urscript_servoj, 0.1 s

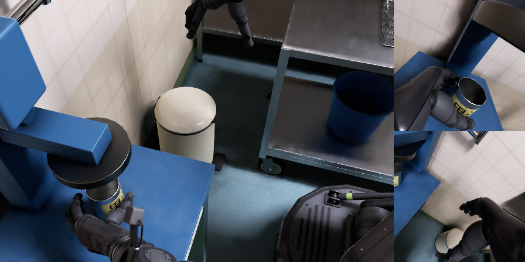R joints 119 13 -81 95 -106 96 -101, 510 29 1038, 0 0 -100, 100 0 0, 96, tips 15 -12 123, 21 106 124, 4 106 125, -13 107 122, -28 104 102. L joints 39 33 2 74 76 -55 25, 661 331 831, 31 -85 -43, -94 -35 0, 85, tips 15 3 124, 21 -97 125, 4 -97 125, -13 -98 122, -28 -98 106. Torso joints 184. Camera 371 635 1514, 19 -60 -78, -96 -29 -1
servoj([2.0778, 0.2327, -1.4144, 1.6532, -1.8555, 1.6767, -1.7588]) # right
rq_move(0) # right
set_thumb([0.015, -0.012, 0.123]) # right
set_index([0.021, 0.106, 0.124]) # right
set_middle([0.004, 0.106, 0.125]) # right
set_ring([-0.013, 0.107, 0.122]) # right
set_little([-0.028, 0.104, 0.102]) # right
servoj([0.6867, 0.5704, 0.0387, 1.2987, 1.3313, -0.9570, 0.4371]) # left
rq_move(29) # left
set_thumb([0.015, 0.003, 0.124]) # left
set_index([0.021, -0.097, 0.125]) # left
set_middle([0.004, -0.097, 0.125]) # left
set_ring([-0.013, -0.098, 0.122]) # left
set_little([-0.028, -0.098, 0.106]) # left
set_torso([0.184])

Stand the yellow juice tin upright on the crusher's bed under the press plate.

servoj([0.6685, 0.6232, 0.0952, 1.2620, 1.4097, -1.0065, 0.3665]) # left
rq_move(27) # left
set_little([-0.027, -0.097, 0.106]) # left
